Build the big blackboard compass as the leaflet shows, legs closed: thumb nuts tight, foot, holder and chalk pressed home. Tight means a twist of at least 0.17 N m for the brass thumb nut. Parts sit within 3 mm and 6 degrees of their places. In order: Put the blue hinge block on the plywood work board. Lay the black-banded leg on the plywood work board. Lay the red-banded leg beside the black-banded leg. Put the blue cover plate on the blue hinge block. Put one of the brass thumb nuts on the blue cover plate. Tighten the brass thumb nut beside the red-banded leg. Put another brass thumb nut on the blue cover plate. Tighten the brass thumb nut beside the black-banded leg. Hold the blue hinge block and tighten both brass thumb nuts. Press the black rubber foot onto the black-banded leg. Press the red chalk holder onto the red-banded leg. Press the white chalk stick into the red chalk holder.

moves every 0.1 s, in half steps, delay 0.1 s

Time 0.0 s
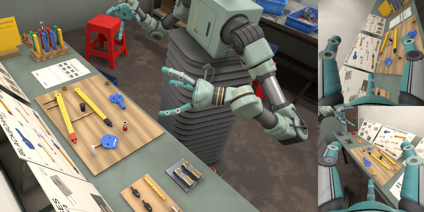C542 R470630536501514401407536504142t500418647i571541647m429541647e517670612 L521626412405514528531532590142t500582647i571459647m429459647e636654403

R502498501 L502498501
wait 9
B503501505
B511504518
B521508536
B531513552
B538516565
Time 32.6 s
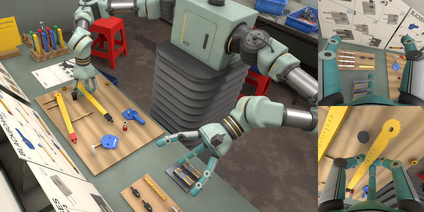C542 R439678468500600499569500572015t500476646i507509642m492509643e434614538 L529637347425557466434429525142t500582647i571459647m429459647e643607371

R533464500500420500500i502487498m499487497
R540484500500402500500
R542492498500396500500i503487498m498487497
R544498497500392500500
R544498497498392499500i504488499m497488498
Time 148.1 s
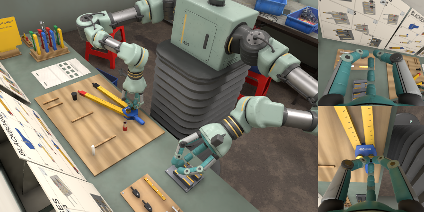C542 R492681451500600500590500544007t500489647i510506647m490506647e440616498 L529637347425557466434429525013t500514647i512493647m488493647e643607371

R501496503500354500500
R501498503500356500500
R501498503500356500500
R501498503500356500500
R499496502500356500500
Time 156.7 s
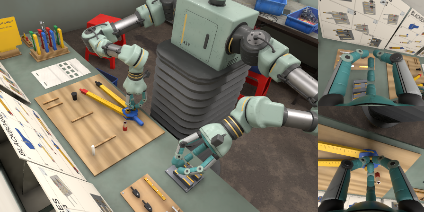C542 R492682451500600499548499412006t500488647i510506647m491504646e444635502 L529637347425557466434429525013t500514647i512493647m488493647e643607371

R498498506t500493500i507504500m482501503 L497504517503504499500
R496486507t500484500i514508500m473508502 L492512531504508500500
R486470515498500496500t500484500i515509500m469511501 L484526559509518501500
R472456525493498493500t500489500m482512500 L479538581513524501500
R449456546484494488500m499507499 L475548600516532501500
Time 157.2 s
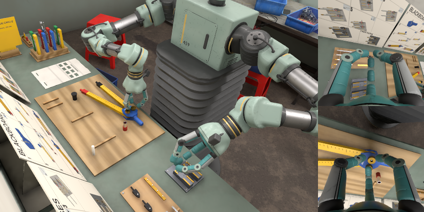C542 R491680452500600500547500412037t500475647i521512647m470508648e444634502 L528639351424558470435428526013t500514647i512493647m488493647e643608371

R428464566476490482500m509503499 L473552611519534500500
R410478583471488479500m510500500 L471554614519536500500
R401484589467486477500m507499500 L470554618519536500500
R397488591467486477500 L469554616519536500500
R398490589467486477500 L470554614519534500500
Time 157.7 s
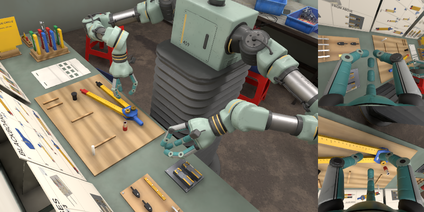C542 R475673466515597482552477418044t500470647i526515647m473515647e439632544 L521652376420560499443424532013t500514647i512493647m488493647e638615369

R399490588467486477500 L472554612518534502500
R399492588466486476500 L470556614518534502500e449548487
R398490587466484476500 L472556612518536502500e443552490
R399492585466486479500 L469556613519536500500e435554490
R411500574470488481500 L470556611521536501500
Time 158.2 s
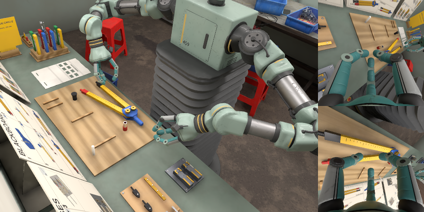C542 R457672482532588464554452431044t500470647i526515647m474515647e447625573 L516662398422558524451420534013t500514647i512493647m488493647e630623368

R429512559476490485500 L469556613521536501500
R457528539483492489500 L469556608519534500500
R479540522 L469554606516530501500
R495540508 L467552593512524500500
R501532503 L464548579509516501500
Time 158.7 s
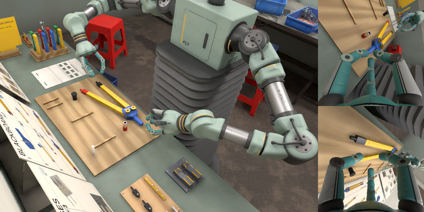C542 R443675493544577453552436444044t500470647i526515647m474515647e451620582 L509674421431552550460415534013t500514647i512493647m488493647e616636368

R504518500 L463544562504510500500
L466540550
L475538532
L485536519
L496532507
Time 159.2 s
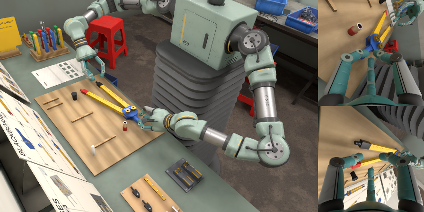C542 R443680494544577453552436444044t500470647i526515647m474515647e452622582 L502685435436550558463413534013t500514647i512493647m488493647e603648372

L501526503
L503520499
R502496501 L502514501
Li499496501
Li500495501m501496501
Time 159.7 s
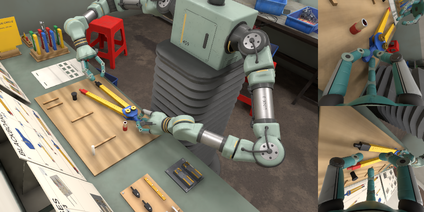C542 R443679494544577453553436444044t500470647i526515647m474515647e452622582 L501689436435550558463413534012t500514647i513497646m487496646e603650373

Lm501495501
Li500493502
Li500492502m502494500
Lm503495500
Li500491503m504495500
Li500490503
Li500489503
L504506500i499489502m504496499
Li499488502m505496499
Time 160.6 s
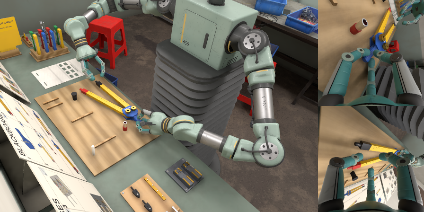C542 R443679494544577453553436444044t500470647i526515647m474515647e452622582 L501689436435550558464413534014t500514647i514497646m486493647e603650373

R503498499 Li497489501
R504498498
Li494494499
Li493496498m505495500
R503496499 Li492497497
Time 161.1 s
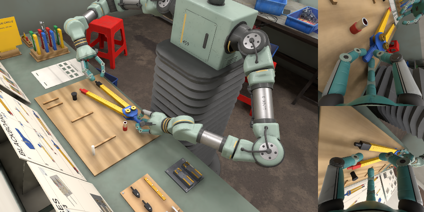C542 R443680493544577453553436444044t500470647i526515647m474515647e452622582 L501690436435550558463413534018t500515647i517489649m487493647e603650373

Li491497497
Li490498496m506494499
Li489499496
R502502501 Li489500496
R502512504 Li488500495
R502524504 Li487501495
R502532504 Li486502495
R505532503 Li486502494
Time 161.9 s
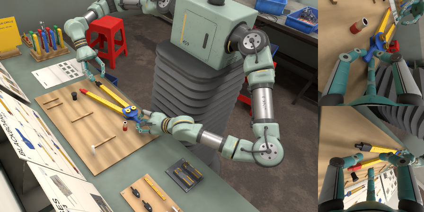C542 R443681494544577453553436444044t500470647i526515647m474515647e452623582 L501690436435550558463413534017t500515647i517489648m486494647e603650373

R507524504 Li485503494m507493499
R510514506 Li485503493
R511504509 Li484504493
R512500510 Li484505493m508493499
R512498510 Li483505492
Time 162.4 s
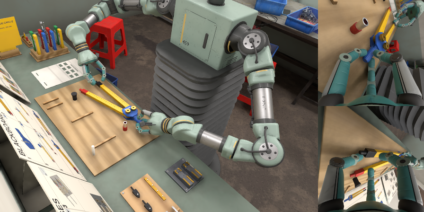C542 R444687495544577453552436444044t500470647i526515647m474515647e453624582 L501690436435550558463413534017t500515647i516490648m486494647e603650373

R509496508 Li483505492m508492499
R508496505 Li482506492
R505494503 Li482506491m509492499
R503494499 Li481507491
R501488498 Li481507490m510492498
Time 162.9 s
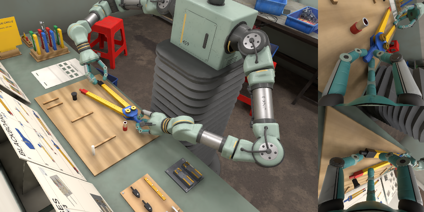C542 R445686496544577453553436444044t500470647i526515647m474515647e453623583 L501690436435550558463413534017t500515647i516490648m486494647e603650373

R499478497 Li480507490m510491498
R495470490 Li480508489
R487466480 Li479508489
R473472464 Lm511491498
R461484449 Li478509488
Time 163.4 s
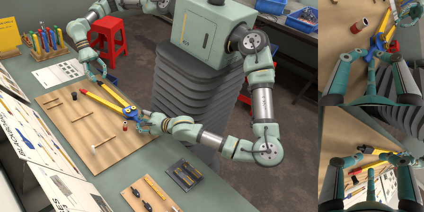C542 R444683495544577453553436444044t500470647i526515647m474515647e452622583 L501690436435550558463413534016t500515647i516491648m486494647e603650373

R451494438
R450498433 Li478509487m512490497
R449500435 Li477509487
R452502437
R461510449 Li477510486m513490497
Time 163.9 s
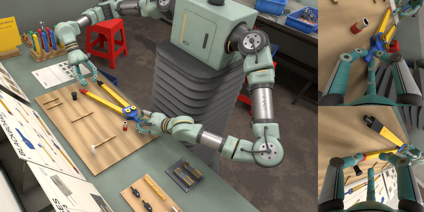C542 R433681482544576453552435444044t500470647i526515647m474515647e446631567 L501690436436550558463413534016t500515647i515491648m486494647e603650373

R475518465
R491524487 Li476510486
R507524507 Li476510485m514489497
R519516526
R528508542 Li475510485m515489497
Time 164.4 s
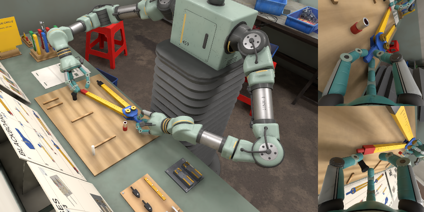C542 R429685477544577453552436444044t500470647i526515647m474515647e445633561 L501690436436550558463413534016t500515647i515492647m485494647e603650373

R534500550
R538498552 Li475511484m515489496
R540496549 Li474511484m516489496
R538498545 Lm516488496
R532498535 Li474511483
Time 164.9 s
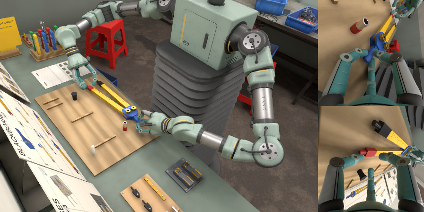C542 R435686486543577453553436444044t500470647i526515647m474515647e448631572 L501690436436550558463413534016t500515647i515492647m486494647e603650373

R524498525 Li473511483
R515496514 Lm517488496
R509496508 Li473512482m517488495
R505496503 Li472512482
R504494500 Lm518488495
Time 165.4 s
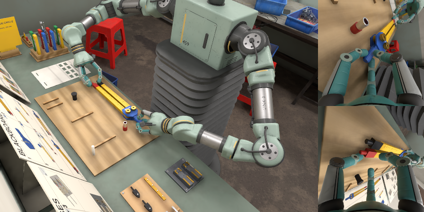C542 R439686491544577453553436444044t500470647i526515647m474515647e451628578 L501690436436550558463413534016t500515647i515492647m486493647e603650373

R501488498 Li472512481
R499478497 Lm518487495
R499470497 Li471512481m519487495
R501466498 Li471512480m519487494
R501470498
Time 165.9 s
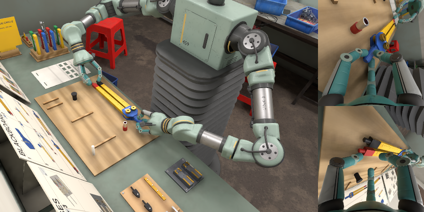C542 R439683491544577453552436444044t500470647i526515647m474515647e450626578 L501690436436550558463413534016t500515647i514492647m485493647e603650373

Lm520487494
hold
Li471511480m521487493
hold
hold
R512498510 Lm522487493
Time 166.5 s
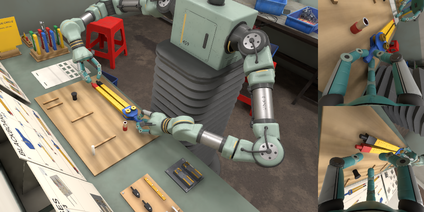C542 R439681491544577453553436444044t500470647i526515647m474515647e450625578 L501690436436550558463413533015t500515647i514493646m485493647e603650373

R523502519 Li470511481
R530508528 Li470511480m523487492
R530516528
R520524520
R512528510 Lm524487492
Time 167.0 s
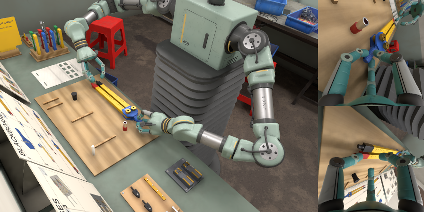C542 R443683495544577453553436444044t500470647i526515647m474515647e452623582 L501690436436550558463413533015t500515647i513493646m485493647e603650373

R503522499 Lm524487491
R497512493 Li470510480m525487491
R494502491
R494498491
L503502499i469510480
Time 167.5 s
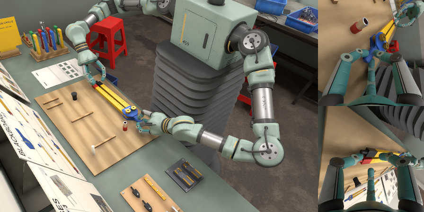C542 R443686494544577453553436444044t500470647i526515647m474515647e452625581 L501690436436550558463413533015t500515647i513493646m485493647e603650373

Lm526487490
R502496501
R503492502 Lm527487490
R503482502
R507474504
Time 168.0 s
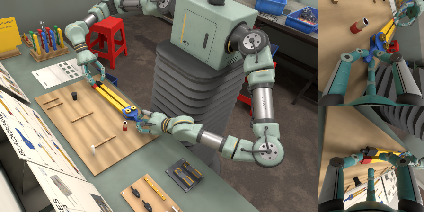C542 R443686494544577453553436444044t500470647i526515647m474515647e452625581 L501690436436550558463413533015t500515647i513493647m485493647e603650373

R516468512 Lm528487489
R526470523
R535484531 Li468510480
R539502536
R531518526 Lm529487488
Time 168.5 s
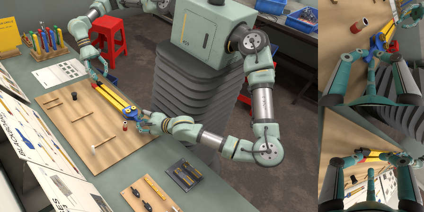C542 R446681498543577453553436444044t500470647i526515647m474515647e453620585 L501690436436550558463413533015t500515647i514493647m485492647e603650373

R516526515 Li468510479m529488488
R505524503
R498518496
R495508492 Lm530488488
R494500491 Lm530488487
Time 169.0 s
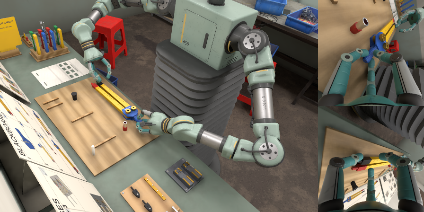C542 R449686500544577453552436444044t500470647i526515647m474515647e455619587 L501690436436550558463413533015t500515647i514493647m485492647e603650373

hold
Lm531488487
Li467510478m531488486
R503492499
R504484500
R505474503 Lm532488486
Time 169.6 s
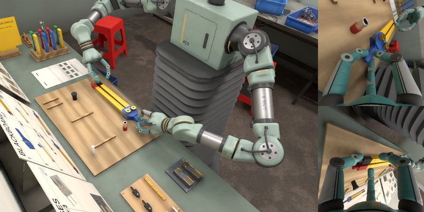C542 R448686499544577453553436444044t500470647i526515647m474515647e454620586 L501690436436550558463413533015t500515647i514493647m486493647e603650373

R505466503
R505466503 Li467510477m532488485
R504474500
hold
Lm533489485
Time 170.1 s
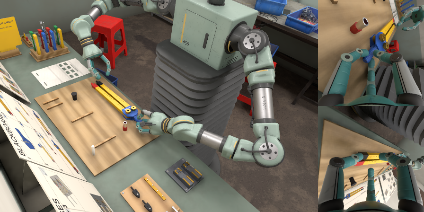C542 R448681500544577453553436444044t500470647i526515647m474515647e455617588 L501690436436550558463413533015t500515647i514493647m486493647e603650373

hold
Li466510477
Lm533489484
R496498495 Lm534489484
R488500485
R479506477
R478514472 Li466509476
R480522476 Lm534489483
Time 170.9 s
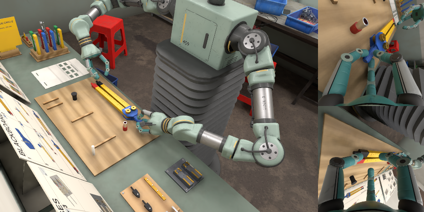C542 R446681498544577453552436444044t500470647i526515647m474515647e453621585 L501690436436550558463413533015t500515647i514493647m486493647e603650373

R489526484
R494524491 Lm535489483
R496516495
R494508494 Lm535490483
R495502492 Li465509476
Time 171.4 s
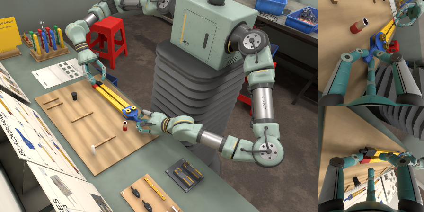C542 R443686495544577453552436444044t500470647i526515647m474515647e452625582 L501690436436550558463413533015t500515647i514493647m486493647e603650373

R495498492
Li465509475
Lm536490482
R502494501
R503488502
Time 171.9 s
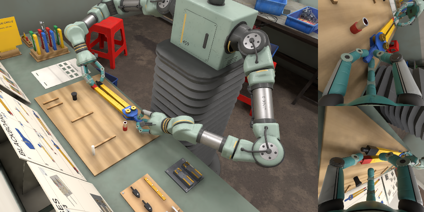C542 R442686494544577453552436444044t500470647i526515647m474515647e452626580 L501690436436550558463413533015t500515647i513493647m486493647e603650373

R505478503
R511470509 Lm536491482
R518468516
R529476525
R538490534
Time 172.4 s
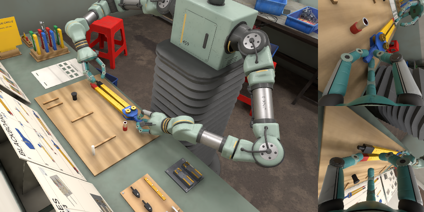C542 R444682496543577453553436444044t500470647i526515647m474515647e453622584 L501690436436550558463413533015t500515647i513493647m486493647e603650373

R538508534 Lm537491481
R527522524
R514526511
R502522501
R496514495 Li464508475m537492481
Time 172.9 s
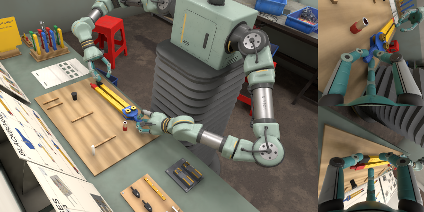C542 R449685500544577453553436444044t500470647i526515647m474515647e455618587 L501690436436550558463413534015t500515647i514493647m486493647e603650373

R495506492
R495500492
hold
Lm538492480
R503494499
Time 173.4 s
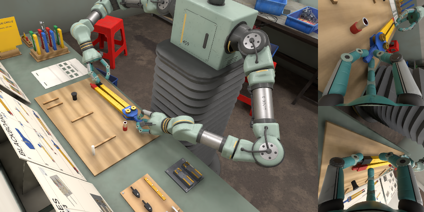C542 R448686499544577453553436444044t500470647i526515647m474515647e454621586 L501690436436550558463413534015t500515647i513493647m486493647e603650373

R503488502
R505478503
R507470504 Lm538493480
R505466503
R503470502 Li464508474
R503480499 Lm538493479
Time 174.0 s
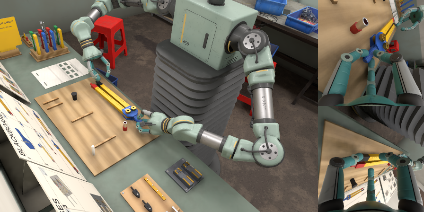C542 R448683500544577453552436444044t500470647i526515647m474515647e455618587 L501690436436550558463413534015t500515647i514493647m486493647e603650373

Lm539493479
hold
hold
R505482496497492505500t500504500i496498500m504498500
R510468492493480512500t500512500i489494500m511494500
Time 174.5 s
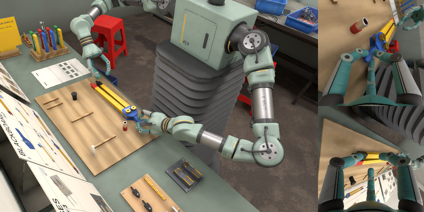C542 R448680500544577453553436445042t500471647i525515647m475514647e455617587 L501690436436550558463413534015t500515647i514493647m486493647e603650373

R519466481482456529500t500512500i489494500m511494500
R529478473473434542500t500512500i489493500m511494500
R534490465466418554500t500503499i495497498m505497498 Li463507474m539494478
R535494463465410559500t500511495i486492492m514492492
R536494461465408559500t500502499i497498499m503498499
